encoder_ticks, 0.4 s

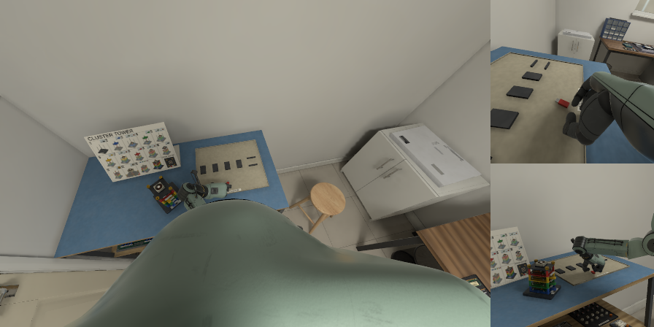R joints -28 3 85 -43 -96 138, 517 45 37, 43 -9 -90, -22 -98 0, 7, tips 23 38 129, 24 75 131, 8 53 90, -13 48 80. Torso joints 826. Base. Camera 97 -14 941, 52 -11 -85, -20 -98 0
1724,2082,3013,1557,955,3623,7,23,38,129,24,75,131,8,53,90,-13,48,80,826,0,0,2048

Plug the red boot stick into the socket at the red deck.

1779,2116,2957,1554,953,3650,7,23,37,128,24,75,131,8,53,90,-13,48,80,826,0,0,2048
